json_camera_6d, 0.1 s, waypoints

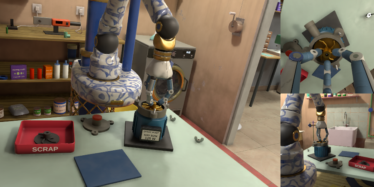R 48 23 911, -15 93 34, 51 37 -77, 30, tips 0 -23 146, 19 11 145, -19 11 146. Base. Camera 486, 14 -92 -35
{"arm": {"position": [0.048, 0.023, 0.911], "rotation": [0.845, -0.060, 0.531, 0.513, 0.370, -0.774], "gripper": 0.030, "thumb": [0.000, -0.023, 0.146], "index": [0.019, 0.011, 0.145], "middle": [-0.019, 0.011, 0.146]}, "base": [0.000, 0.000, 0.000]}

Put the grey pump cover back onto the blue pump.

{"arm": {"position": [0.031, 0.002, 0.903], "rotation": [0.845, -0.060, 0.531, 0.513, 0.372, -0.774], "gripper": 0.047, "thumb": [0.000, -0.031, 0.146], "index": [0.027, 0.016, 0.147], "middle": [-0.027, 0.016, 0.147]}, "base": [0.000, 0.001, -0.001]}
